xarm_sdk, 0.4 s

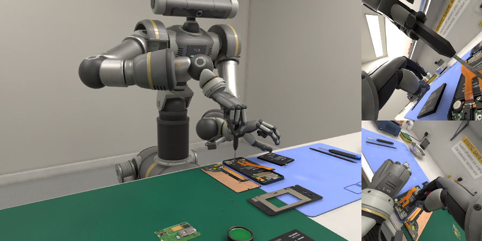R 671 -137 97, 10 1 -99, 92 39 10, 1, tips 13 33 104, 21 48 106, 4 45 105, -8 36 47, -19 35 43. L 705 -28 50, 63 53 -56, -52 -25 -82, 19, tips 13 -24 104, 20 -55 105, 6 -55 105, -8 -34 56, -18 -32 50. Camera 1250 -619 298, -86 46 -23, 48 88 0
right.set_servo_cartesian([671.3, -137.2, 96.5, 174.5, 1.9, 112.7])
right.set_gripper_position(5)
right.move_thumb(13.2, 33.2, 103.9)
right.move_index(21.3, 47.5, 106.1)
right.move_middle(4.2, 45.1, 104.7)
right.move_ring(-8.2, 36.4, 47.1)
right.move_little(-18.7, 35.2, 42.9)
left.set_servo_cartesian([704.7, -28.3, 49.8, -124.6, 6.7, -54.6])
left.set_gripper_position(197)
left.move_thumb(12.8, -23.7, 104.4)
left.move_index(19.8, -55.3, 105.2)
left.move_middle(5.8, -54.6, 105.5)
left.move_ring(-8.4, -33.7, 55.6)
left.move_little(-18.4, -32.5, 50.5)

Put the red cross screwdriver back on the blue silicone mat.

right.set_servo_cartesian([671.0, -137.2, 100.0, 174.7, 1.9, 114.1])
right.set_gripper_position(3)
right.move_thumb(14.0, 44.5, 99.7)
right.move_index(18.7, 38.9, 103.0)
right.move_middle(4.9, 40.3, 102.8)
right.move_ring(-8.2, 36.5, 46.9)
right.move_little(-18.4, 35.2, 42.9)
left.set_servo_cartesian([704.9, -28.3, 49.4, -124.6, 6.7, -54.6])
left.set_gripper_position(200)
left.move_thumb(13.1, -22.8, 104.4)
left.move_index(20.5, -55.2, 105.0)
left.move_ring(-8.4, -33.8, 55.1)
left.move_little(-18.2, -32.4, 50.5)
